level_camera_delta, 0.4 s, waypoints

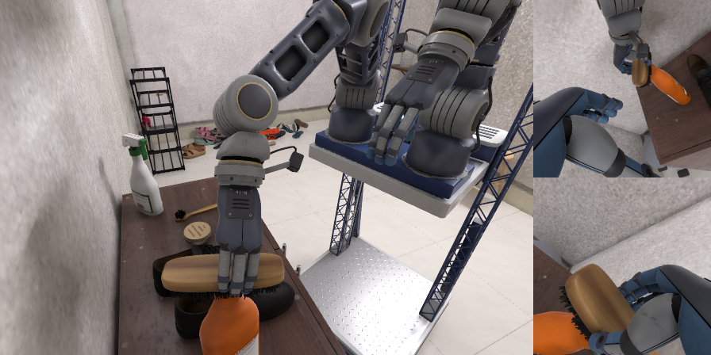R -31 308 261, -14 99 -2, 11 0 -99, 44, tips 13 9 105, 18 65 106, 4 65 105, -10 65 102. L 188 171 378, 0 100 0, 75 0 66, 81, tips 13 10 103, 18 -89 104, 3 -89 105, -11 -90 102. Camera 592, 1 52 85, 100 -1 0

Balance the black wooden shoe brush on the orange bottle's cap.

R500499500500500500499t500499500i500502500m500501500r500502500 L500500500
